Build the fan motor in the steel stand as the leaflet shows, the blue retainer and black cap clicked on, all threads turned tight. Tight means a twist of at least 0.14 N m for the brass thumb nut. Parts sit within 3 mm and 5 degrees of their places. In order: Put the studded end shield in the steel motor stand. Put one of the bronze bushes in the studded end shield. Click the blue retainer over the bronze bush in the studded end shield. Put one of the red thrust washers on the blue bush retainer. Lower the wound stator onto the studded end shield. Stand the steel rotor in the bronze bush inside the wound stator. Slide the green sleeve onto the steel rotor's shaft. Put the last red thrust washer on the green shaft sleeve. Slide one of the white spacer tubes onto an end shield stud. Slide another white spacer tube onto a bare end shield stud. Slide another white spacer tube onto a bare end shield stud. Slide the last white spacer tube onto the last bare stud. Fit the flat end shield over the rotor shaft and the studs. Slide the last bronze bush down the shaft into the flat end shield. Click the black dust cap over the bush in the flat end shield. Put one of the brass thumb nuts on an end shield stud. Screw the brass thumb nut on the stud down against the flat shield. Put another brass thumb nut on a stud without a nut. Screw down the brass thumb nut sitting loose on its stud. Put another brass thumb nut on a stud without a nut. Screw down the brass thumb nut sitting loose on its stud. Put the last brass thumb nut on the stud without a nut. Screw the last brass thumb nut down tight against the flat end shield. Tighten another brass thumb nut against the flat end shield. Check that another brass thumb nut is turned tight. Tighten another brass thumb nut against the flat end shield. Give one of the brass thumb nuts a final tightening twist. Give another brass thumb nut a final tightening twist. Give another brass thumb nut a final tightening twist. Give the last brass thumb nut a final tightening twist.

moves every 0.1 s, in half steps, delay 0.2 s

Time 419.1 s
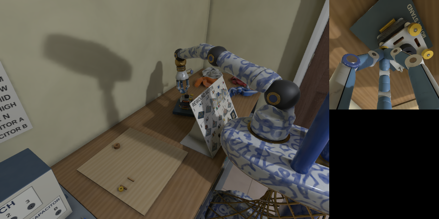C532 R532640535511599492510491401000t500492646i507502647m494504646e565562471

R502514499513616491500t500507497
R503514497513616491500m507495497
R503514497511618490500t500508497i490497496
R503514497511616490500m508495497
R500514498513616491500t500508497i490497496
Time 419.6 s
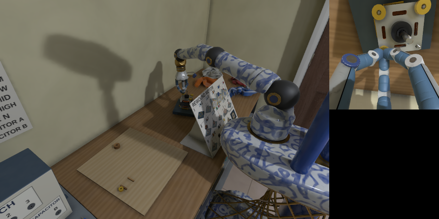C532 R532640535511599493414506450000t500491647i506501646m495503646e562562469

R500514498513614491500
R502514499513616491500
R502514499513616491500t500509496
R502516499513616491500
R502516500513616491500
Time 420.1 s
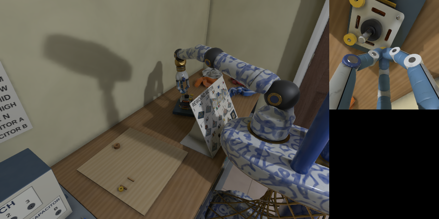C532 R532640535511599492417514553000t500491648i506500646m496503646e561563468

R502516500513616491500
R502516499513616491500
R502514499511614490500t500506497i493499498m505497498
R504516499511616490500i494499498m504497498e490520498
R504516499513616489500t500505497m504497497
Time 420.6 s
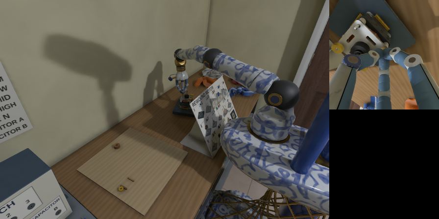C532 R532640535511599492511506599000t500491648i506501646m495503647e559563467

R502514499513614489500
R502514499513616491500t500507496i493499497m506496496
R504514499513616491500t500509496i492498497m508496496
R502514499513616489500
R502514499513616489500i491499497m508496496
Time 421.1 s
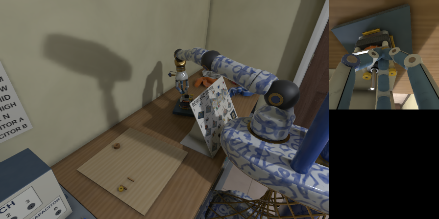C532 R532641535511599492593493537000t500490648i506499645m494502646e557565466

R502514499513616491500t500510496i490499497m508496496
R504514499511606490500m508496496
R502514499506566493500
R502514499500524498500
hold
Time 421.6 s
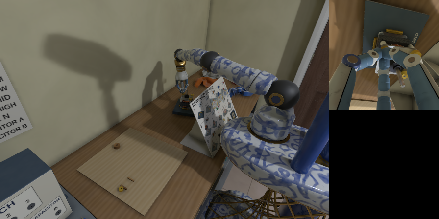C532 R532640535511599492576486436000t500490648i506499646m495502646e556567466

hold
R503504497
R503494497498496500500
R502494499495458503500
R500496498490414506500
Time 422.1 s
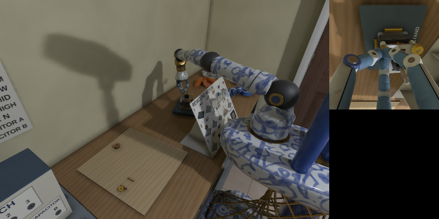C532 R532640535511599492569486429000t500490648i506499646m495502646e556566466

R500498500488398507500t500508496
R500498502487394509500
R500500500487392509500e500500500
R500500498486394509500
R498500500486394509500
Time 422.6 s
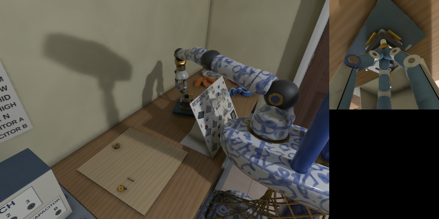C532 R532639535511599492599488496000t500492648i506501647m495504647e557564466

R502500500487394509500t500506497i493498497m506496497
R502500500487394509500t500505497m505496497
R500500500487394509500i493499497
R500500500487392509500
R499498498488392507500
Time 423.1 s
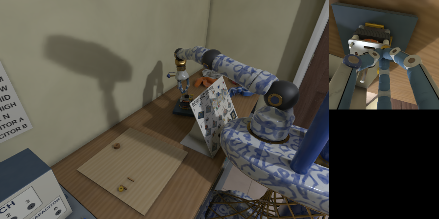C532 R532640535511599491554501584000t500491648i506501647m494504647e558564467

R498500500488394507500
R500500500486394509500t500505497
R502500500486394509500m505496496
R500500500487394509500i494499496
R500500500488394507500i494499497
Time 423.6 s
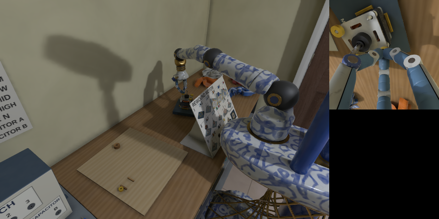C532 R532640535512599491455513588000t500491647i506502647m494504647e560563468

R502502500488402507500m504497497e498502500
R500514498493438504500
R499524498498488501500
R500524498505544497500i495499498
R502522500510588492500t500505497i495500498
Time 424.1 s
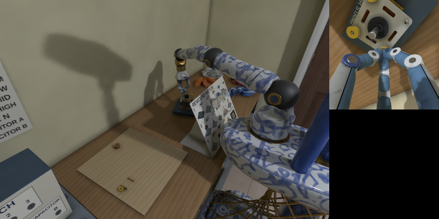C532 R532640535512599492403513520000t500491647i506501647m494503646e560563468

R502522500511606490500t500507497i493499498m506497498
R502522500511608490500t500508496i491499497m507496497
R502520499511608490500i491499497
R502522499511610490500m508496497
R504522499513612491500
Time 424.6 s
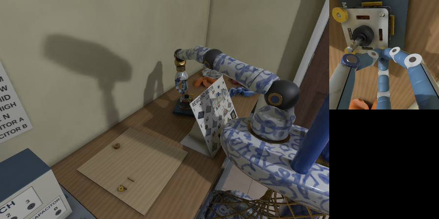C532 R532641535511599492434513574000t500490647i506500645m495502645e560564468

R504520499513610491500t500509497i491498497
R505520497511610490500i490498497m508496497
R505522497511608490500
R505522497511610490500t500509496
R502522499511610490500
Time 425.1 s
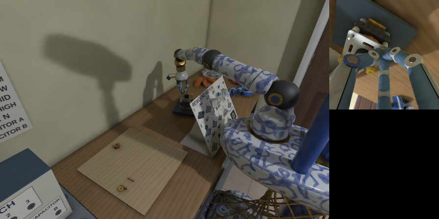C532 R532641535511599493531504595000t500491648i506500646m495503646e558565467

R502522499511610490500
R504522499513610491500
R504522499513610491500
R503522497511608490500
R503522497511608490500
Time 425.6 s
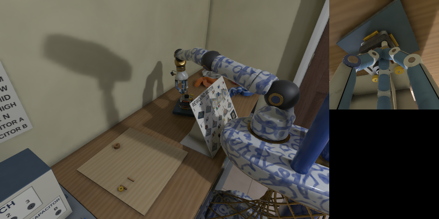C532 R532641535511599492599490510000t500490648i506499646m495502647e557566467

R503522497511604490500
R503522497506564493500
R503522497499522498500
hold
hold
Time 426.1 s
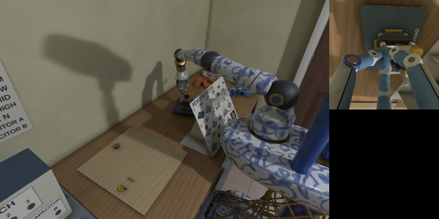C532 R532641535511599493570487430000t500490648i507499646m496502646e556566466

R501508496
R501496496498496500500
R503494497493456502500e495500497
R502494499488414505500m508495495
R500498500488398507500
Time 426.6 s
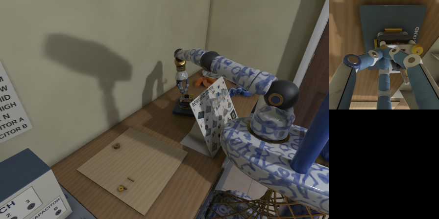C532 R532640535511599492570486430000t500491648i507501647m495503647e556566466

R500500500487394509500
R500500498487394509500
R500500500487394509500
R500500500486394509500
R500500500486394509500t500506497i492498497m505496497
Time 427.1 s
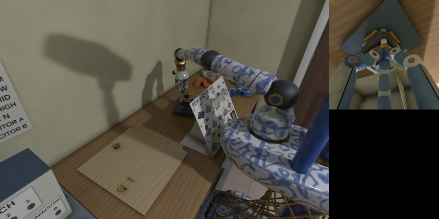C532 R532640535512599492598490518000t500491648i506501647m495503647e557564466

R500500500487394509500i493499497
R500500500487394509500
R500500500488394507500t500505497
R500500500488394507500m505496497
R500500500487394509500
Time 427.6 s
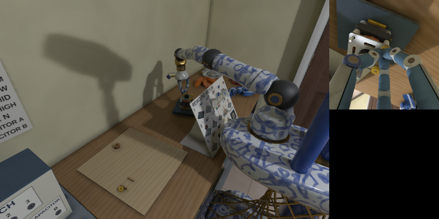C532 R532640535511599491545503589000t500491648i507501648m495503647e559564467

R500500500486394509500
R500500500486394507500i494499497m504497497
R500500500487394509500
R500500498487394509500t500505497
R502502499488400507500e498502501
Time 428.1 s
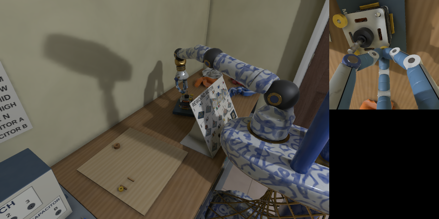C532 R532640535512599491437514577000t500491648i506501647m494503647e560563468

R500514500493440504500
R500524500498486501500
R502524499505542497500i494500497
R502522499508588492500t500505497m504498498
R502522499511606490500i494501498m503498498
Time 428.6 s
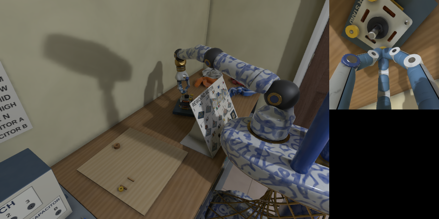C532 R532640535511599492403512521000t500490647i507500646m494502646e561563469

R502522500511608490500i495502499
R502520499511610490500i495502499m502498499
R504520499511610490500t500505497i494502499
R504520499513610491500m502498499
R502520499511610488500t500504498i495501499
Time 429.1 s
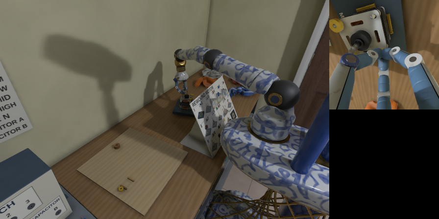C532 R532641535511599492451512586000t500490647i506499645m495502645e560564468

R503520497511608490500m502497499
R505520497513610491500i495501499m502497499
R503520497511610490500t500506498i493500499m504496498
R502518499511610490500t500507497i492499498m506495497
R502518499511608490500t500508497i492499498m507495497
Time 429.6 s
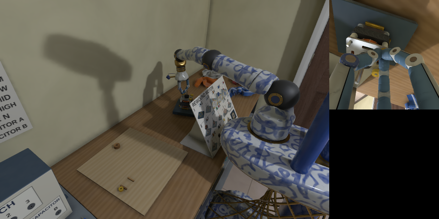C532 R532641535511599493559499581000t500490647i506500644m494503645e558565467

R503518497513608491500i492499498
R502520499513608491500i492500498
R502520499511610490500t500509496m507496497
R503520497511610490500
R503520497511602490500i490499497m507495497e489516495
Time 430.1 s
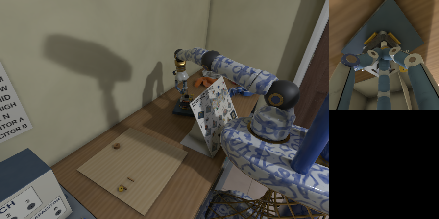C532 R532641535511599492599488491000t500490647i506499645m495503645e557566466

R501520496506566493500i490499497
Rt500510496i489499497m507496497
hold
hold
R501510496
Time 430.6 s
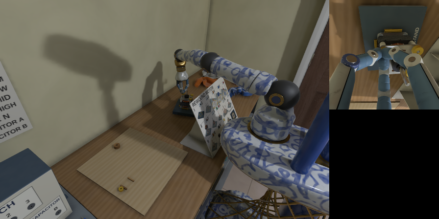C532 R532641535511599492569486429000t500490648i507498646m496502645e556567466

R501498496
R501486496
R501478496500502500500i490498495
hold
R500496500
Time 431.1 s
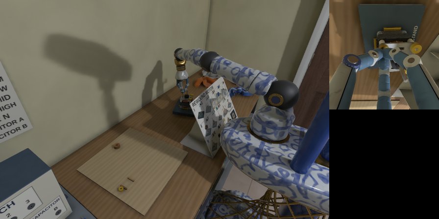C532 R532639535512599491569486429000t500491648i506500647m495503647e556566466

hold
hold
R500476500
R499452498t500503497i496501497m503498497
R494444484498492501500t500493498i506507499m492504499
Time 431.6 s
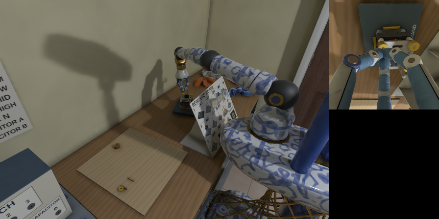C532 R532637534512599491569486429000t500491648i506501647m495503647e556565465

R487448468498480501500t500486499i513511500m486508500
R480468454497472503500i513510501m486507501
R475490442495466503500m491505501
R473502440495464503500t500498500i504502500
R473506442497464503500
